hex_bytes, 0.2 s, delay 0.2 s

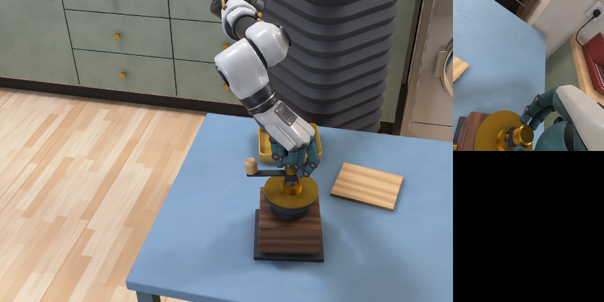R 105 709 870, -1 100 1, 88 1 -47, 29, tips 15 25 124, 23 69 125, 6 68 126, -10 41 66, -21 39 60. Base. Camera 902, -2 61 79, 100 3 0

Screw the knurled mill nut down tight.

7F98087FD8107F374CCE88027DA8018007DF8008007D8801800800800800800800800800800
